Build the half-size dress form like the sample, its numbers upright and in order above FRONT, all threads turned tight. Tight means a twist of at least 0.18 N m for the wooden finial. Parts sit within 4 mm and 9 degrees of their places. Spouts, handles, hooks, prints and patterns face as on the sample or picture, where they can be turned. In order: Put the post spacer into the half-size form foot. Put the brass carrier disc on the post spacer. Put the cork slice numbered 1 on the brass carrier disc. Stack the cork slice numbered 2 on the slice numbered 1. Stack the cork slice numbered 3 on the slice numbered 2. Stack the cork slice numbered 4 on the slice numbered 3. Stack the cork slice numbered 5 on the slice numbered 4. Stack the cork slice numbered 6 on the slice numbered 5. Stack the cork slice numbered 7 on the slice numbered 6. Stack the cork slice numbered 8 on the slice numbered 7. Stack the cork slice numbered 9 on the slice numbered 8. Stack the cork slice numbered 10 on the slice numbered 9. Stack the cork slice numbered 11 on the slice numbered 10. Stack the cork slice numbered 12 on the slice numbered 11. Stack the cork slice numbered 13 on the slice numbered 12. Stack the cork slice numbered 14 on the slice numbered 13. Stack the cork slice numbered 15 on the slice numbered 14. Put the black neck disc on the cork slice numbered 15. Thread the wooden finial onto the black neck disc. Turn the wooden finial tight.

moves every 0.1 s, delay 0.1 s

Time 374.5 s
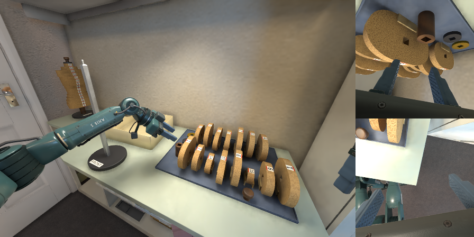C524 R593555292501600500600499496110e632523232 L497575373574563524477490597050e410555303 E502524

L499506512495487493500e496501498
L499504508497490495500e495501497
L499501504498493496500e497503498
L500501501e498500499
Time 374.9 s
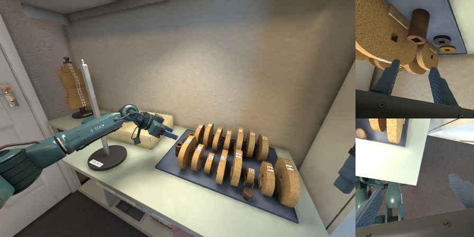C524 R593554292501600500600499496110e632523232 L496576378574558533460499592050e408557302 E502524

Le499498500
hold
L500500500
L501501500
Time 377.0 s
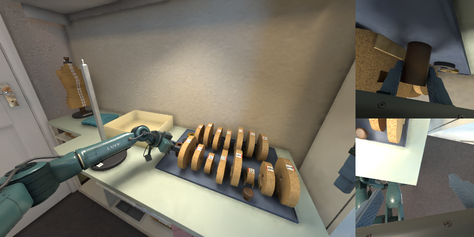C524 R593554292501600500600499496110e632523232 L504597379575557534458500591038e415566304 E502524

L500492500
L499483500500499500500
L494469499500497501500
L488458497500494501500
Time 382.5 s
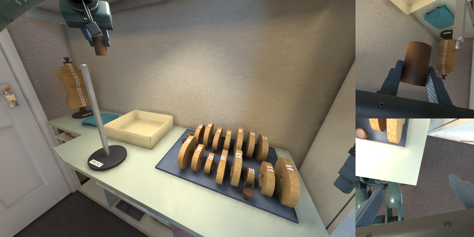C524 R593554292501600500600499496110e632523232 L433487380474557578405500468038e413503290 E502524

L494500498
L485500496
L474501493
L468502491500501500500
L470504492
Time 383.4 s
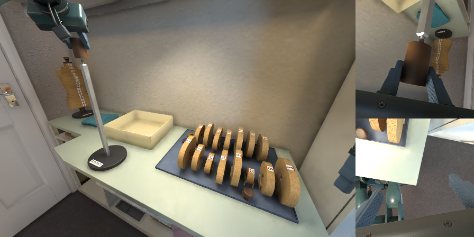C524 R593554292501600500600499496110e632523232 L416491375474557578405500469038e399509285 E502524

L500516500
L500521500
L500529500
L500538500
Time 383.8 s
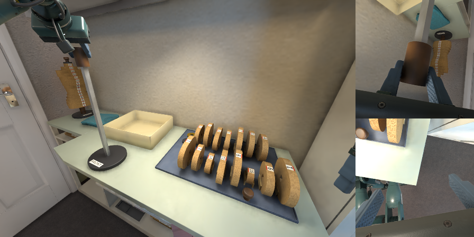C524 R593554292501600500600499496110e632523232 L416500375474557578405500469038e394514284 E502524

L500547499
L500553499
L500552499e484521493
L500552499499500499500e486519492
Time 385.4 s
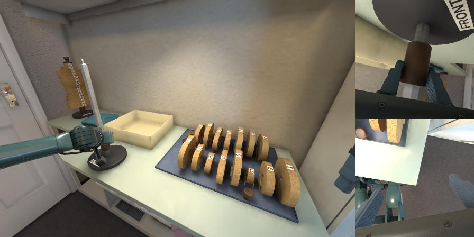C524 R593554292501600500600499496110e632523232 L416586376474557578405500469038e380546278 E502524

L500520498
L500509499
L500509498
hold
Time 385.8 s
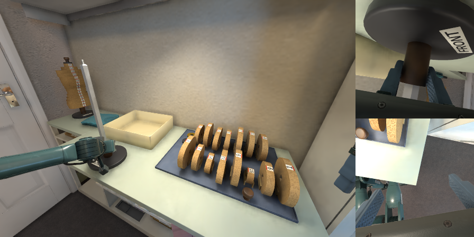C524 R593554292501600500600499496110e632523232 L416593376474556579405500469038e380549279 E502524

hold
L500509498499500499511
hold
L499503501500500500500
hold
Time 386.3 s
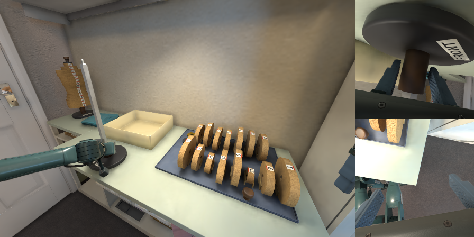C524 R593554292501600500600499496110e632523232 L416596375475557578405500469049e381550279 E502524

L500498500
L501495497
L502491494
L503487491
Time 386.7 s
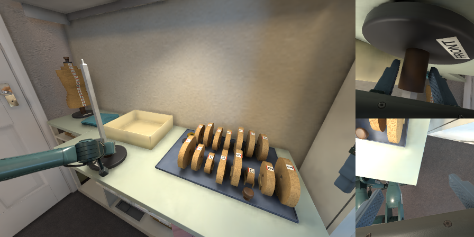C524 R593554292501600500600499496110e632523232 L417594374474557578405500469049e380549278 E502524

L504484488500500500518
L504480485500502500500
L503475484500503500500
L503468483499506500500
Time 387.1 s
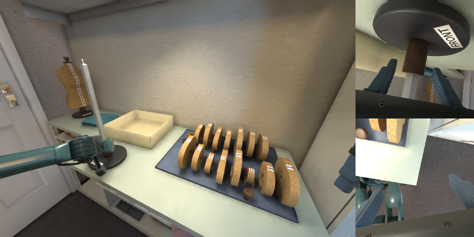C524 R593554292501600500600499496110e632523232 L418588369475557578405500470063e378547275 E502524

L502463482499509500500e488487477
L501460480500510500500e488486474
L501461480500510500500e490491476
L502464482499509500500
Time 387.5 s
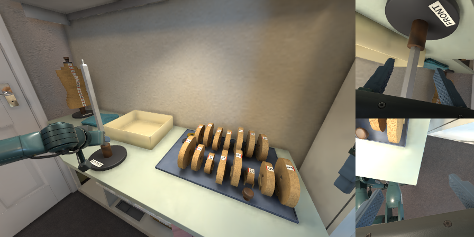C524 R593554292501600500600499496110e632523232 L419573361484557580402500481067e373543266 E502524

L501468485499508500500
L501476489500506500500
L501486493500504500500
L500494497
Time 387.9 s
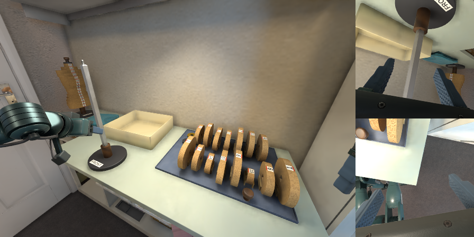C524 R593555292501600500600499496110e632523232 L420559354494558581400500493067e370541258 E502524

hold
hold
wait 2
B500500499
B501499491
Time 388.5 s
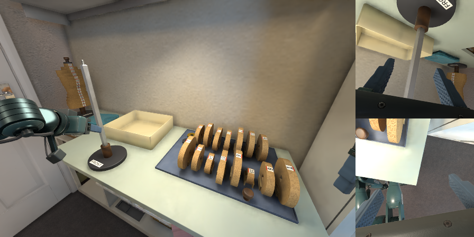C524 R593555292501600500600499496110e632523232 L420558354495558581400500495067e370541257 E502524

B503497477
B506495461
B508493447
B508492438
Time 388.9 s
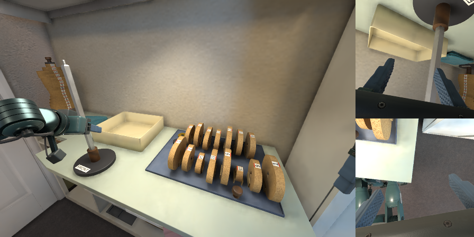C524 R593555292501600500600499496110e632523235 L420558354495558581400500495067e369541254 E502524

B509492432
B509492432
B509492436
B508493444
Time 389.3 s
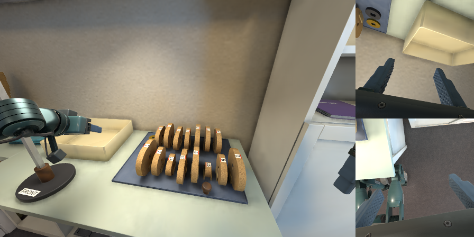C524 R593555292501600500600499496110e632523232 L420558354495558581400500494067e370541257 E502524

B506494455
B504496470
B502498486
hold
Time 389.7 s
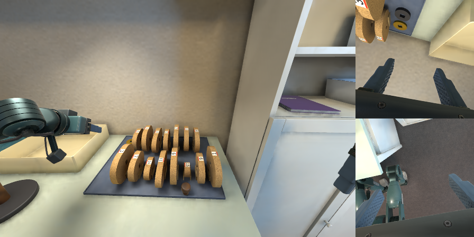C524 R593555292500600500600500496110e632523233 L419558354495558581400499494067e370541257 E502524

B500500499
B500500497
B500500494
B501499493
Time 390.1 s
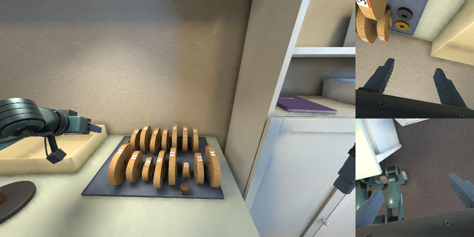C524 R593555292501600500600499496110e632523232 L420558354495558581400500494067e370541257 E502524

B502499491
B502499490
B501499488
B501498487
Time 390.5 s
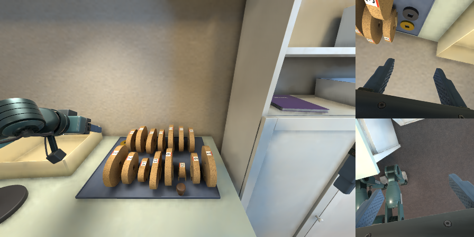C524 R593555292501600500600499496110e632523232 L420558354495558581400500494067e370541257 E502524

B502498486
B503498486
B502498485
B502498484
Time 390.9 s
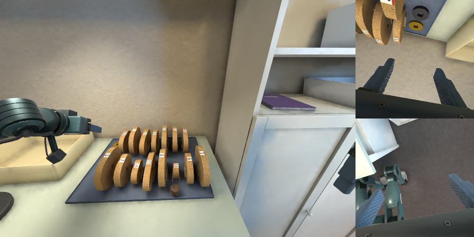C524 R593555292501600500600499496110e632523232 L420558354495558581400500494067e370541257 E502524

B502498483
B503498483
B503498483
B502498483
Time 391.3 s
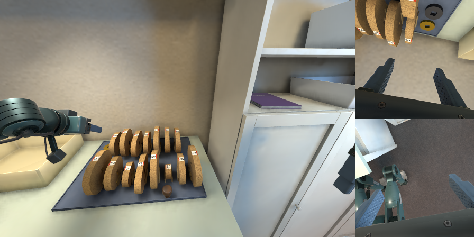C524 R593555292501600500600499496110e632523232 L420558354495558581400500494067e370541257 E502524

B502498483
B502498483
B502498483
B502498484
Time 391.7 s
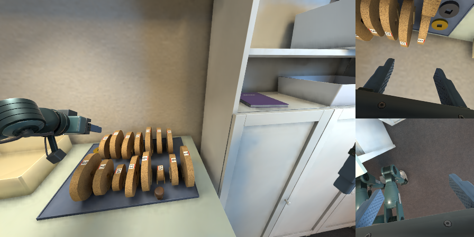C524 R593555292501600500600499496110e632523232 L420558354495558581400500494067e370541257 E502524

B502499485
B502499486
B502498487
B502498488
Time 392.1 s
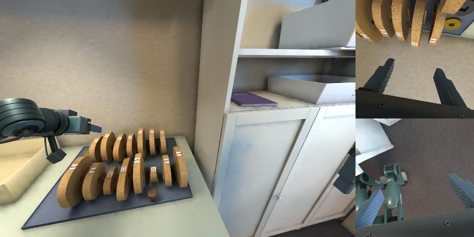C524 R593555292501600500600499496110e632523232 L420558354495558581400500494067e370541258 E502524

B502499489
B501499491
B501499493
B501499494
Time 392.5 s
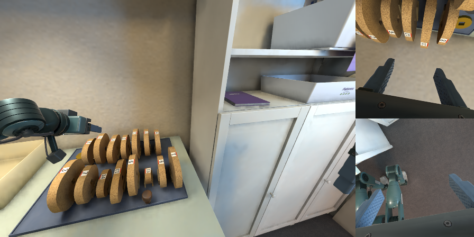C524 R593555292501600500600499496110e632523232 L420558354495558581400500494067e370541258 E502524

B501500495
hold
hold
B500500499
B500499498
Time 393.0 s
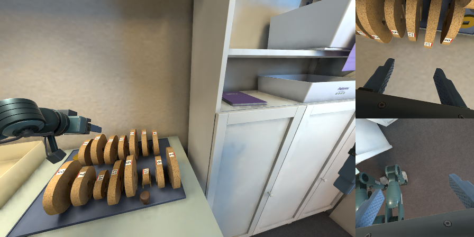C524 R593555292501600500600499496110e632523232 L420558354495558581400500494067e370541258 E502524

B500499496
B501499495
B501500494
B501500493
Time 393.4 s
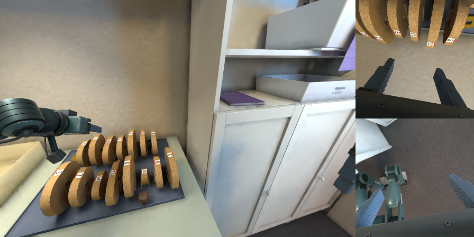C524 R593555292501600500600499496110e632523232 L420558354495558581400500494067e370541258 E502524

B501499493
B501499492
B501499492
B501499492
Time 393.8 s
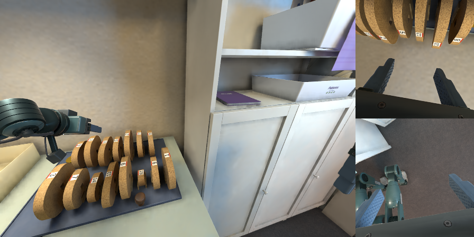C524 R593555292501600500600499496110e632523232 L420558354495558581400500494067e370541257 E502524

B501499493
B501499493
B501499494
B501499495
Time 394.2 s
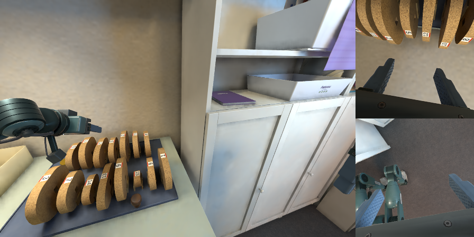C524 R593555292501600500600499496110e632523232 L420558354495558581400500494067e370541258 E502524

B501500496
hold
hold
hold
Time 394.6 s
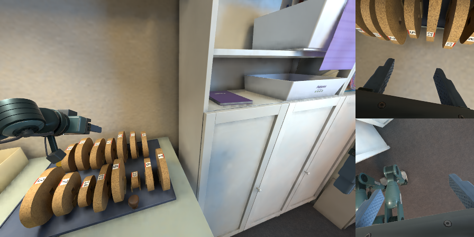C524 R593555292501600500600499496110e632523232 L420558354495558581400500494067e370541257 E502524

hold
E508501
E530503
E562507
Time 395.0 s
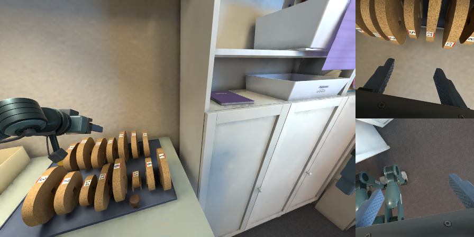C524 R594555290501600500600499494110e632523230 L422558355497558581400500496067e371541260 E503524

E595511
E621513
E633515
E631514
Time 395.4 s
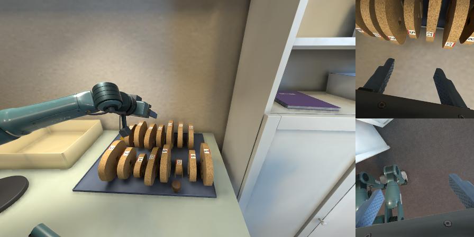C527 R613553239501600500586499448110e619522168 L491556377535558573410500543067e401540317 E531527

E614513
E584509
hold
hold
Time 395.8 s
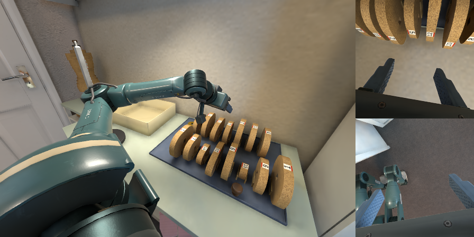C530 R609552195500600500559499419110e587521128 L550555370561558554434500575067e443539349 E553530

hold
hold
hold
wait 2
L497503505500502501500
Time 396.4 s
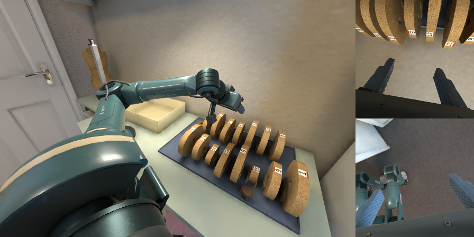C530 R608552191500600499556499417110e582521124 L556555368563558551437500578067e449539351 E556530

L494507512500505502500
L487510524500509503500
L481512534500513504500
L477511540500514504500
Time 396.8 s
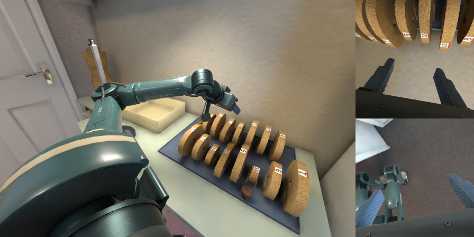C530 R608552191500600500556499417110e582521124 L552559375565561545445497584067e441541348 E556530

L475511541500515503500
L474512540500515503500
L474515540500515502500
L477520538500516501500
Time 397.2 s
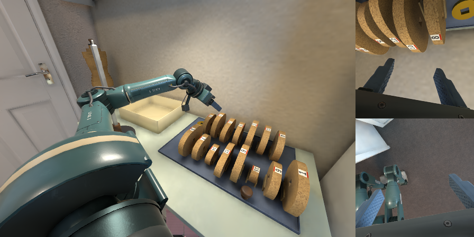C530 R608552191500600500556499417110e582521124 L540564393570565529465496594067e435543346 E556530

L479526536499517501500
L484531532499517500500
L489535527499517498500
L497537520499517497500
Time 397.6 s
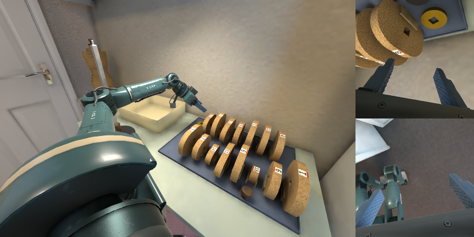C530 R608552191500600500556499417110e582521124 L532577408575565509490498600067e442544349 E556530

L503536513499516497500e535506514
L506528506500511497500e528505510
L506517502500506498500
L503509500
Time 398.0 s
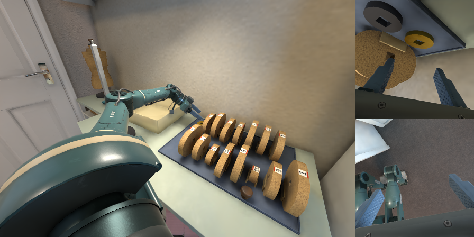C530 R608552191500600500556499417110e582521124 L533590412578562492511500599067e454547353 E556530

hold
L500499501501500500500
hold
L500500500500500500500
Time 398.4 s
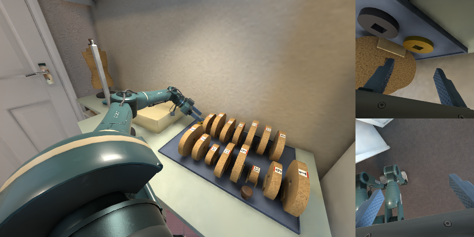C530 R608552191501600500556499417110e582521124 L534592412578562491512500599067e455547353 E556530

L500501500
L501506500
L503511499
L505517498
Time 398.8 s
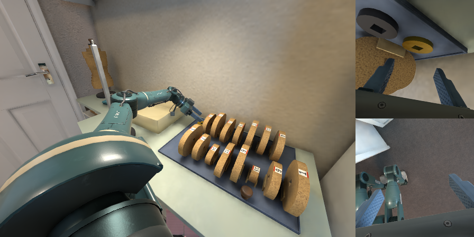C530 R608552191500600499556499417110e582521124 L534593413578562491512500599067e455548353 E556530

L507521498
L508519499
L506513499
L503507500
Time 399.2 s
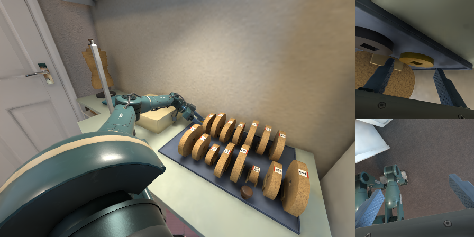C530 R608552191500600499556499417110e582521124 L537601412578562490512500599067e458551354 E556530

hold
hold
hold
L499501500500500500484
hold
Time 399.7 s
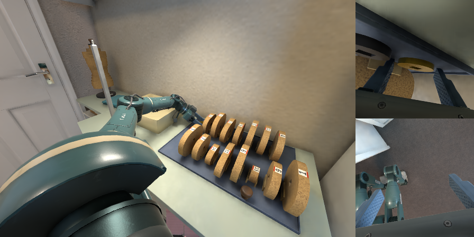C530 R608552191500600500556499417110e582521124 L538602412578561490512500599067e459551354 E556530

hold
hold
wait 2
L500498500
L500491500
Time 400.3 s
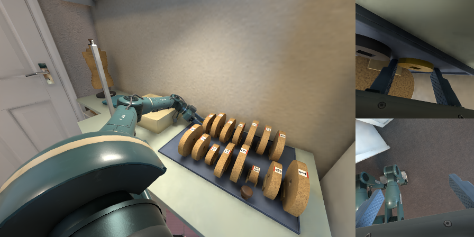C530 R608552191500600500556499417110e582521124 L538602412579561490512500599056e458551354 E556530

L499478497500498500500
L495464492500496500500
L490456487500494500500
L488453483500493500500
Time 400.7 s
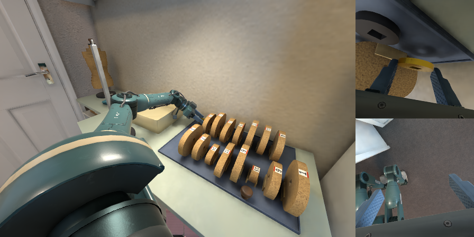C530 R608552191500600499556499417110e582521124 L537593410578562493509500600056e453547352 E556530

L488454481500492499500
L488453481499491499500
L487453481499491500500
L487453481499492500500
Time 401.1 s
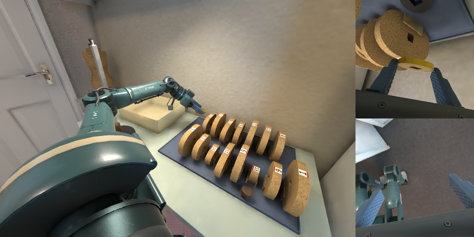C530 R608552191500600499556499417110e582521124 L531570401579562505494500600056e434544345 E556530

L488454481499492499500
L487454481500491500500
L487454481500491500500
L487454481500491500500
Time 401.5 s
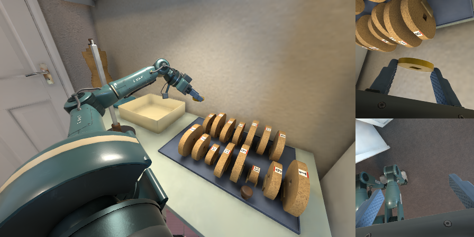C530 R608552191500600499556499417110e582521124 L525553394577562514482499598056e429544341 E556530

L487454481499492500500
L487453481499492500500
L488455481500491500500
L488454481500491500500
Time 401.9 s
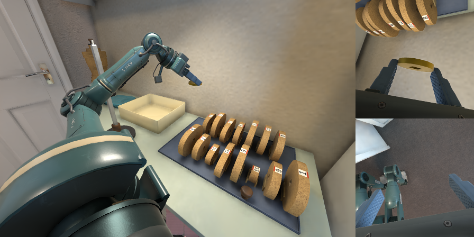C530 R608552191500600499556499417110e582521124 L519530385574562526468500595056e429543341 E556530

L488455482500492500500
L488457483500492500500
L490465486500493500500
L493476490500495500500
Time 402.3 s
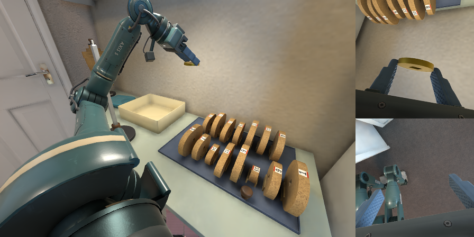C530 R608552191500600499556499417110e582521124 L514513378571562534457500590056e434540344 E556530

L497487495
L499495498
hold
hold
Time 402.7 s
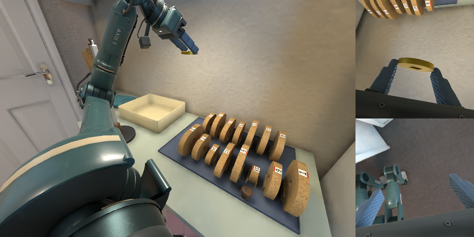C530 R608552191500600499556499417110e582521124 L512506375569562537452500588056e438537346 E556530

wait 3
L500500501
hold
L500500500
hold
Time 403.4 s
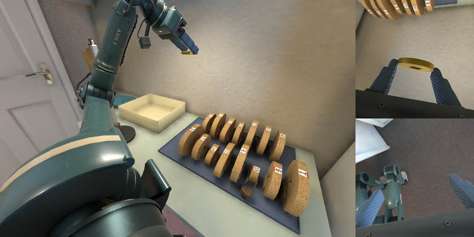C530 R608552191500600499556499417110e582521124 L512506375569562537453500588056e438537346 E556530

hold
B499501503
B495502513
B489504527
B483506541
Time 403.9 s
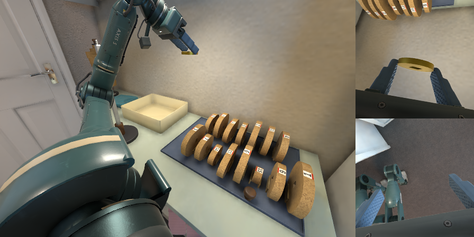C530 R607552191500600499556499417110e582521124 L512506375569562537453500588056e437537346 E556530

B478508553
B474510562
B471511569
B470510572
